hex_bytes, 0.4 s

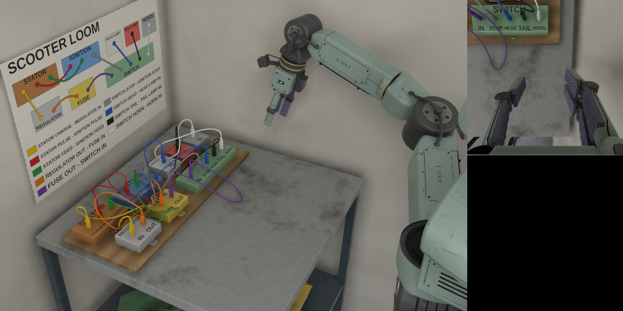R 100 706 1253, -23 96 13, 49 0 87, 60. Base. Camera 892, -1 56 83, 100 1 0

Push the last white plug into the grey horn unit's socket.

done
